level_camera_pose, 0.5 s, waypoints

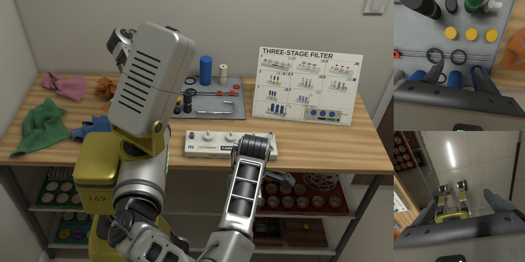R 124 769 530, 0 100 0, -1 0 -100, 110. L -98 984 1382, 0 100 0, -98 0 19, 70. Base. Camera 1938, 1 69 72, 100 -1 0
R531692383500600500499500400110 L476746595500600500402500519070 B500500500

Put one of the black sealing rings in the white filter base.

L477750595501600500408501460070
